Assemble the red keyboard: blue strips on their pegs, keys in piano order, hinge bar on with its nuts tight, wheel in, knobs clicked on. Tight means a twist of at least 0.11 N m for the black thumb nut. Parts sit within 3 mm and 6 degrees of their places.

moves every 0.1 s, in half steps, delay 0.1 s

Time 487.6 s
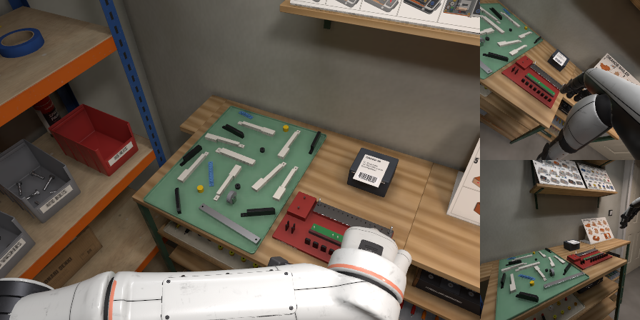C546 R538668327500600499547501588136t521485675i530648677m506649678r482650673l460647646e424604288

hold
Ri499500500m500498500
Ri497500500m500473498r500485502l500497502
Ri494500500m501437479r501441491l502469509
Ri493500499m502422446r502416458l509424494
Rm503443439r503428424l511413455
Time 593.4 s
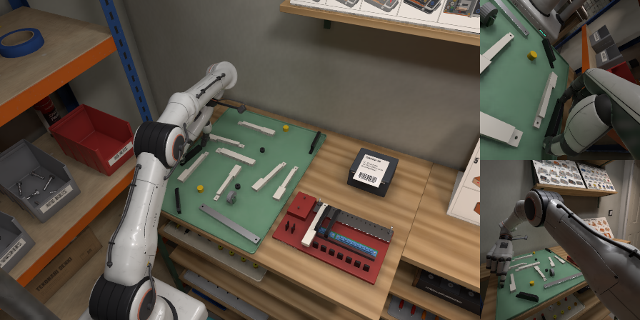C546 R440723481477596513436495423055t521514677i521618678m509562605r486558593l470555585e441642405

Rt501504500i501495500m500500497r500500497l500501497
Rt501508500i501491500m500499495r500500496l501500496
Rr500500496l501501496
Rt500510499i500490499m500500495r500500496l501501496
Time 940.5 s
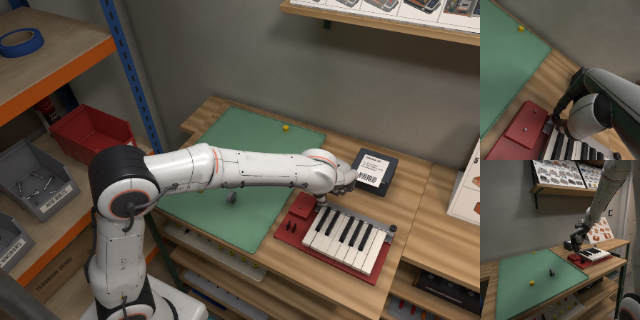C546 R544715415500600500553500585000t511555675i524582678m510563600r486558589l469558580e444608346

Rt509495502i498503500
Rt507491501i499506500
Rt505491501i500508500
Rt498496500i504504500
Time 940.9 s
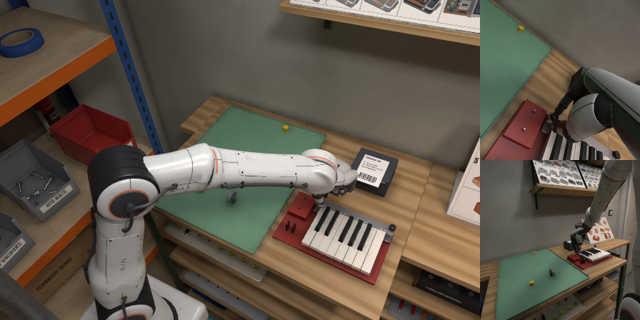C546 R543715415500600500554500584006t520547677i523586678m510563600r486558589l469558580e443608346

Rt490501500i509500500
Rt486506500i513495500
Rt488508500i511493500
Rt495509500i505492500
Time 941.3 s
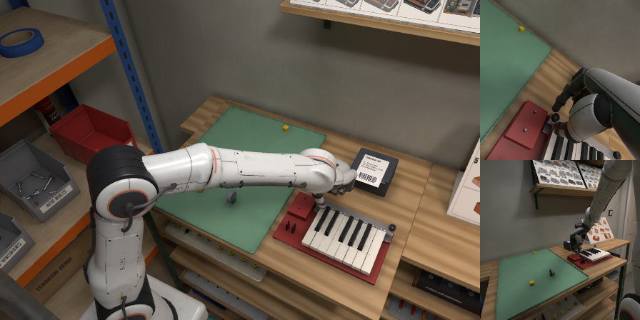C546 R543715415500600500554500584002t507550677i536584678m510563600r486558589l469558580e443608346

Rt502510499i498490499
Rt507512498i495489497
Rt509508499i495492498
hold
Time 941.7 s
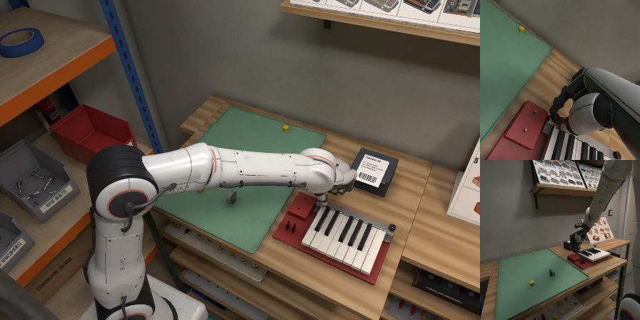C546 R543715415500600500554500584000t509557677i534578678m510563600r486558589l469558580e443608346

Rt509504499i496494497
Rt510505499i496494497
Rt510505498i495493496
Rt511505498i495493497
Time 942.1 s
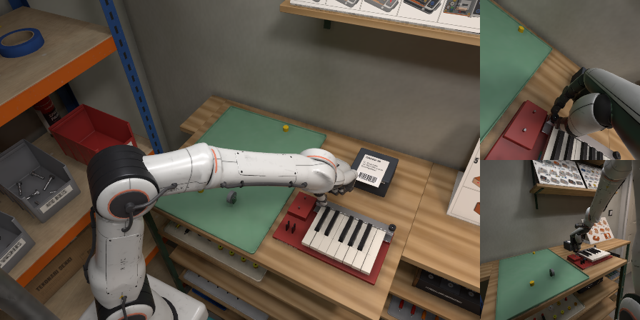C546 R543715415500600500554500584000t511556677i531580678m510563600r486558589l469558580e443608346

Rt511505498i495493497
Rt512506498i496492497
Rt512506498i497492497
Rt507494501i497503500
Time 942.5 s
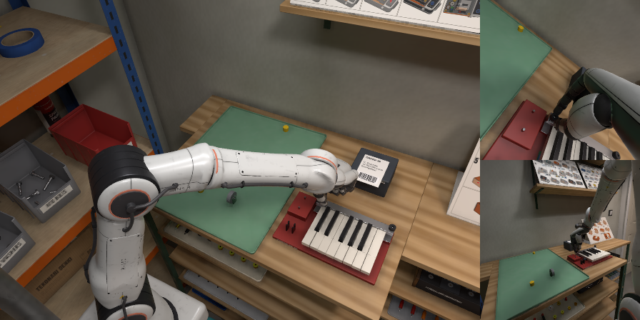C546 R544715414500600500554500584000t516556676i524579677m510563600r486558589l469558580e444608346

Rt505491501i498507501
Rt504490501i499509501
Rt501495500i502506500
Rt493499500i507501500
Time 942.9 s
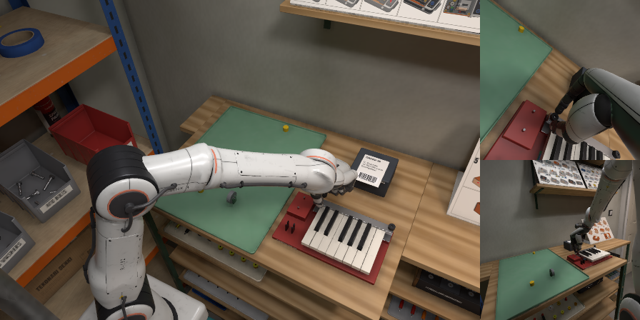C546 R543715415500600500554500584008t520546677i523587678m510563600r486558589l469558580e443608346

Rt487504500i512496500
Rt486508500i512493500
Rt492509500i508492500
Rt499510499i501492499
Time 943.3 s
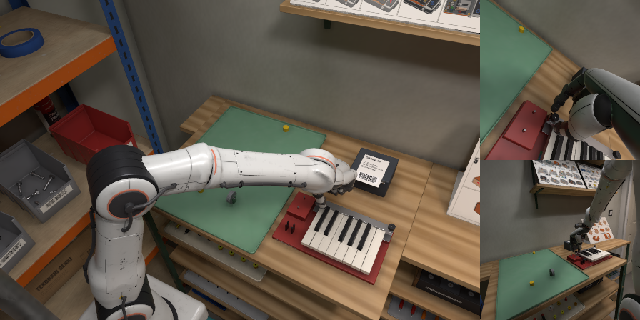C546 R542715415500600500554500584000t508551678i537582678m510563600r486558589l469558580e443608346

Rt505512499i496490498
Rt507512498i494489497
Rt508505500i496493498
Rt507504499i496493497
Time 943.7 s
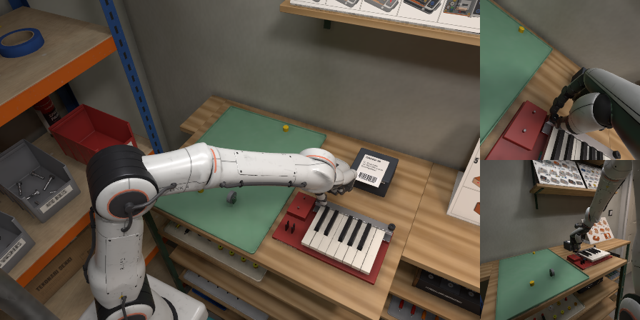C546 R543715415500600500554500584000t510558677i534578678m510563600r486558589l469558580e443608346

Rt507504499i497493497
Rt507505498i496493497
Rt507505498i496494497
Rt508505498
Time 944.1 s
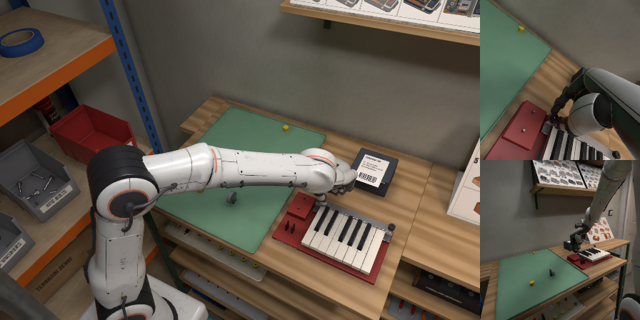C546 R543715415500600500554500584000t512557676i531580678m510563600r486558589l469558580e443608346

Ri497493497
Rt509505498i498493497
hold
Rt501494501i500503500
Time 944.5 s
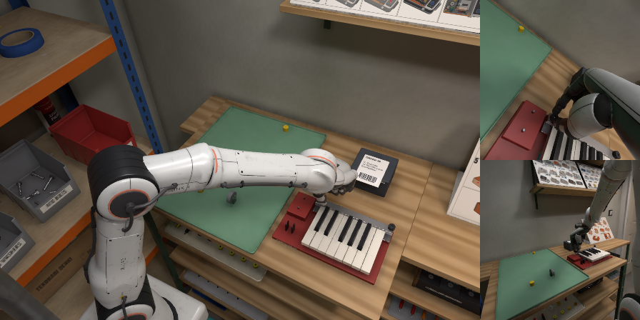C546 R543715415500600500554500584000t513556675i528581677m510563600r486558589l469558580e443608346

Rt499491501i502506500
hold
Rt496497500i504502500
Rt494502500i506498500
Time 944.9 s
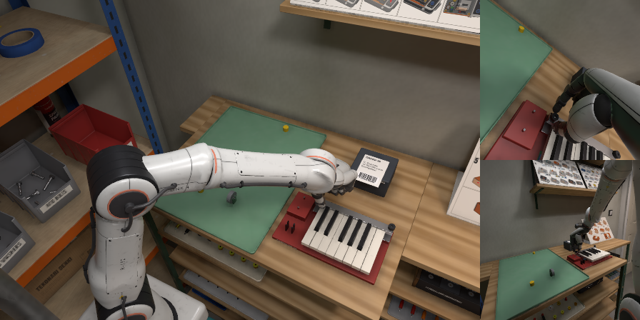C546 R543715415500600500554500584005t512548676i531586677m510563600r486558589l469558580e443608346

Rt492505500i507495500
Rt495506500i505494500
Rt498508500i501494500
Rt503510499i496491499
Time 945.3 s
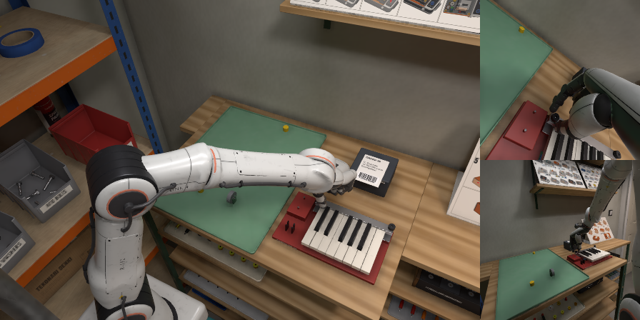C546 R542715415500600500554500584000t508553678i537579678m510563600r486558589l469558580e443608346

Rt506512498i494490497
Rt508507499i495492498
Ri496493497
hold
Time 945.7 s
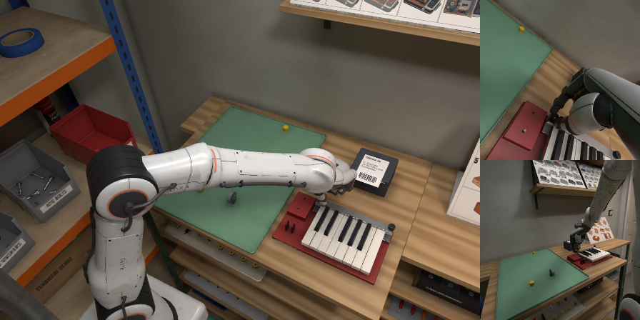C546 R543715415500600500554500584000t511557677i533579678m510563600r486558589l469558580e443608346

Ri497493497
hold
Rt507505499
Ri498493497
hold
Rt507505498i498493497
Rt498496500i500501500
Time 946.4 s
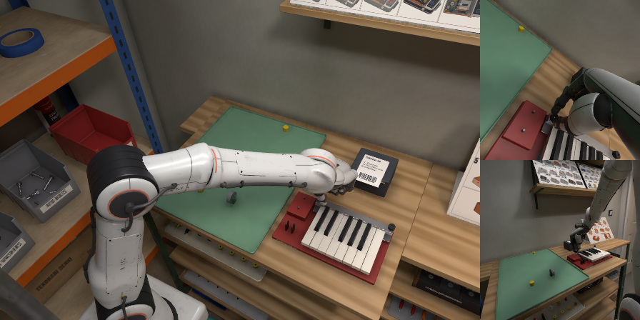C546 R543715415500600500554500584000t512557677i531580678m510563600r486558589l469558580e443608346

Rt496494500i502503500
Rt496493500i504504500
Rt496496500
Rt496499500i503500500
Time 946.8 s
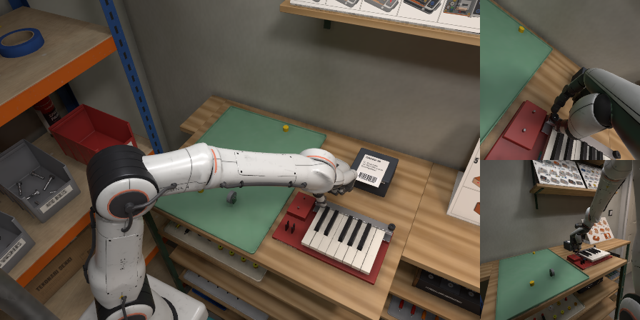C546 R543715415500600500554500584000t509551677i535584678m510563600r486558589l469558580e443608346

Rt495502500i503498500
Rt495503500i503497500
Rt497504500i501496500
Rt501507499i497493499
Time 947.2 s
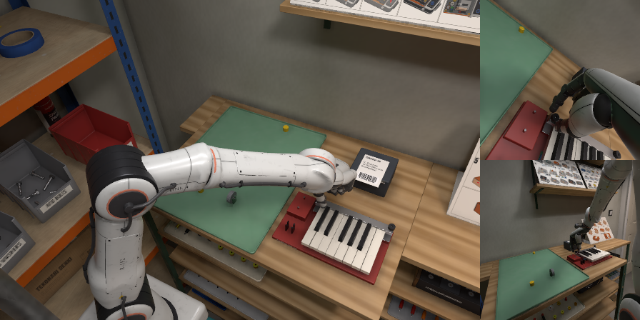C546 R542715415500600500554500584000t508553678i538581678m510563600r486558589l469558580e443608346

Rt505510498i494490497
Rt506511498i494489497
Rt507505500i496493498
hold
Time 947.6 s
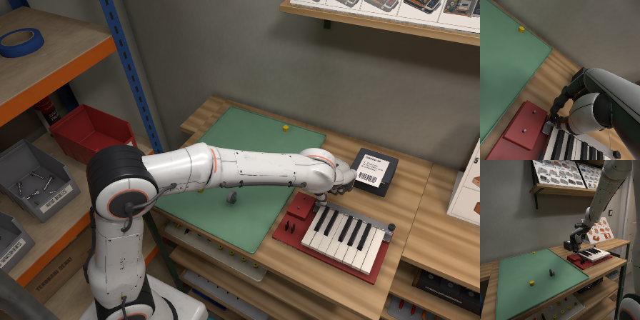C546 R543715415500600500554500584000t510558677i534579678m510563600r486558589l469558580e443608346

Rt507504499
hold
Ri498493497
hold
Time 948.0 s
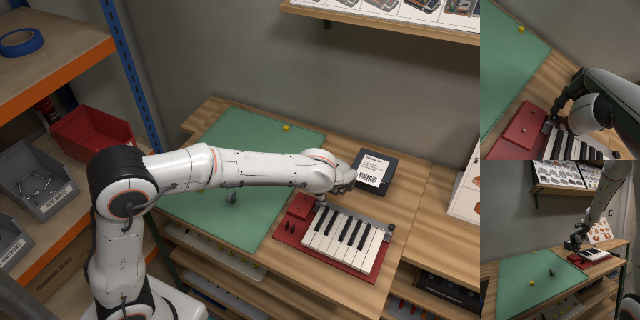C546 R543715415500600500554500584000t511557677i533579678m510563600r486558589l469558580e443608346

Rt506505499
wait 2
Rt502504499i499494498
Rt497498500i502500499
Rt494495500i504503500
Rt497494500i502504500
Rt501491500i496506500
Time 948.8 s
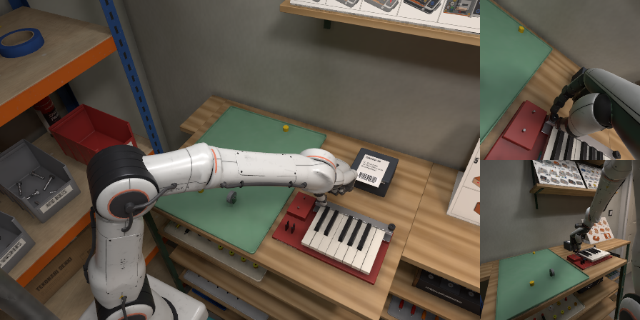C546 R543715415500600500554500584000t509555676i536582678m510563600r486558589l469558580e443608346

Rt507491500i490506500
Rt510493500i488505500
Rt499501500i501499500
Rt502499500i498500500m499499503r500500502l500499501
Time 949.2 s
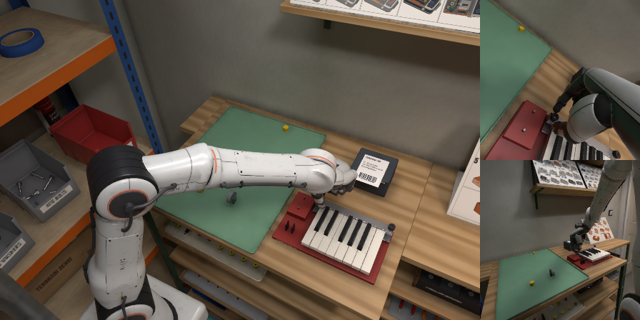C546 R543715415500600500554500584007t516547677i526588678m510563600r486558589l469558580e443608346

Rt505498500i496501500m499499505r500500503l501498504
Ri494502500l501498504
Rt505506500i497497500r500500503
Rt501505500m500500501
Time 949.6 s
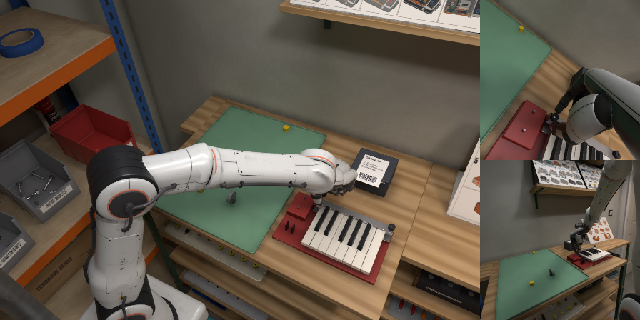C546 R543715415500600500554500584008t521545677i523588678m509562605r486557592l470555584e443608346

Rt500505500i499495500
Rt500499499i500495500
Ri500495500
Ri501495500
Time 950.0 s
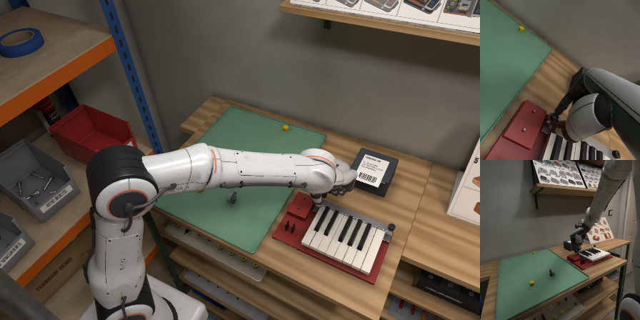C546 R543715415500600500554500584003t521547677i522582678m509562605r486557594l470555584e443608346

Rt501506499i501496499
Rt501513498i501492497m500500496r500500496l500501497
Rt501513497i501492496m500499495l501500496
Rt501512497i501491497r500500496l501501496
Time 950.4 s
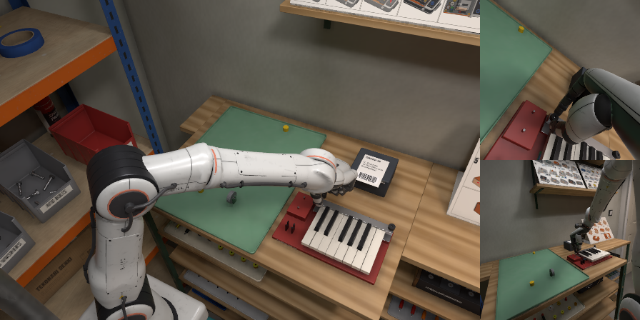C546 R543715415500600500554500584001t521549677i523581678m509562603r486557592l470556583e443608346

Rt502514496i502488496m500500495r499500496l501501496
Rt502515495i502486495m500500495r499500496
Rt502518494i503484494r500501496l500501497
Rt502520493i503482493m500500496r500501496l500501497
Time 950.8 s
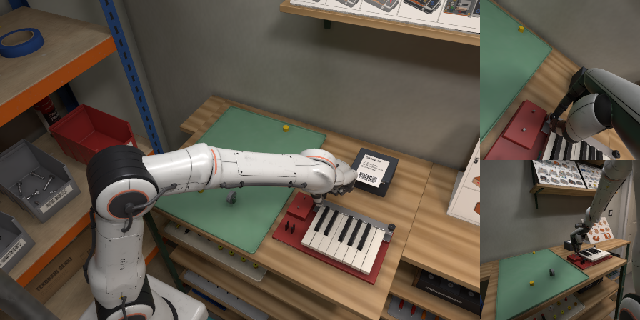C546 R543715415500600500554500584000t521550676i523580678m509562597r486557587l470557578e443608346

Rt503522493i504480493m500500496r500501496l500501497
Ri504479492m500500496r500501496l500501497
Rm500500496r500501497l500501497
Rm500501497r499501497
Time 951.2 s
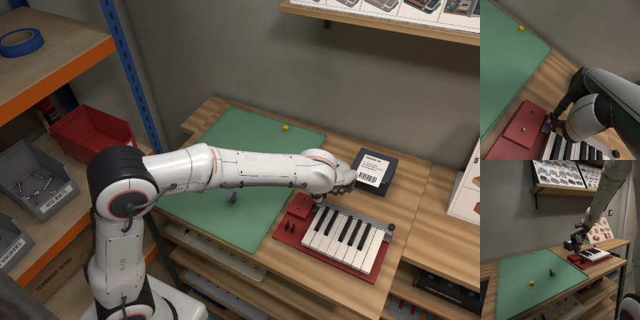C546 R543715415500600500554500584000t521551676i524580678m509562593r486559582l469558574e443608346

hold
Rm500502498r499502499l500501499
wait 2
R496498502500504500500
R496498502502510500500
